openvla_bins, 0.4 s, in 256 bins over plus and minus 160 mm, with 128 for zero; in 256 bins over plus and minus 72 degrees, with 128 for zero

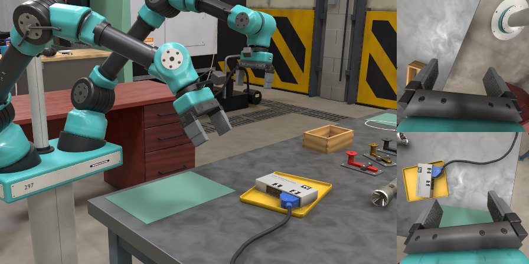R 32 3 1025, 48 87 -8, -55 23 -80, 94. L 181 -160 1473, -11 99 13, -82 -16 56, 94. Camera 487, 1 -96 -28

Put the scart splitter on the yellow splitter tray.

done
